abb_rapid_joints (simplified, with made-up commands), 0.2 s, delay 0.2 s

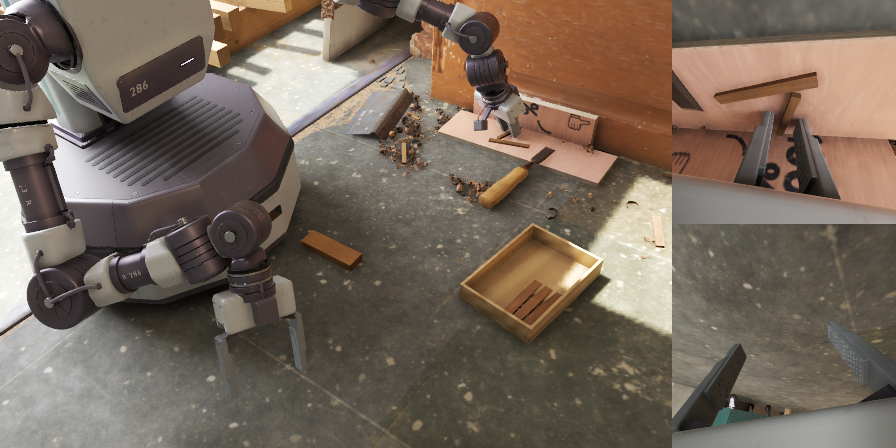R joints 20 21 -36 111 2 -110 46, 505 -215 104, 34 -34 -88, 31 92 -24, 104. L joints 40 62 -56 54 -51 -31 139, 458 668 15, 14 41 -90, -95 32 0, 25. Torso joints 16. Camera 980 -510 862, -52 54 -66, 77 63 -10
T_ROB_R: MoveAbsJ [20.5,21.5,-36.0,111.2,2.0,-109.7,45.8], v10, fine, tool0;
T_ROB_R: g_MoveTo 104.0;
T_ROB_L: MoveAbsJ [40.2,61.5,-56.2,54.3,-50.6,-30.9,139.3], v10, fine, tool0;
T_ROB_L: g_MoveTo 25.3;
Set_torso [15.9];

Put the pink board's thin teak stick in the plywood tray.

T_ROB_R: MoveAbsJ [20.5,21.5,-36.0,111.2,1.9,-109.8,45.9], v10, fine, tool0;
T_ROB_L: MoveAbsJ [39.9,61.2,-56.4,53.9,-50.1,-30.6,139.0], v20, fine, tool0;
T_ROB_L: g_MoveTo 1.0;
